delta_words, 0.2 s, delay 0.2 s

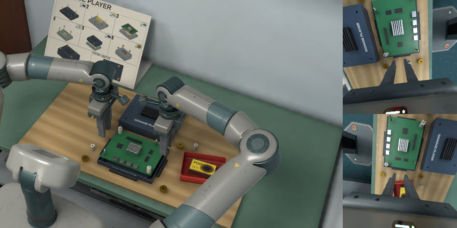R 67 1289 1083, 0 100 -1, 39 1 92, 29. L -144 1321 1177, 0 100 1, -39 1 -92, 29. Base. Camera 2214, 5 72 69, 100 -7 0

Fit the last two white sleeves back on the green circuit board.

R right 89 down 44 away 73 tipaway 0 L left 39 down 33 near 25 tipaway 0 B500500500
